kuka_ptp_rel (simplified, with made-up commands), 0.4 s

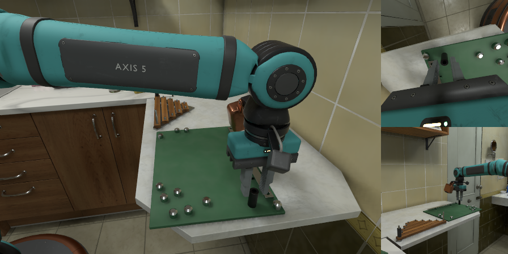R joints 32 13 84 0 83 -99, 676 -391 966, 0 0 -100, -91 40 0, 27. Camera 424 -580 1270, 44 75 -49, 85 -52 -3

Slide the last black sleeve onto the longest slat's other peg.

PTP_REL {A1 -0.05, A2 0.10, A3 0.96, A4 0.00, A5 -1.06, A6 0.04}
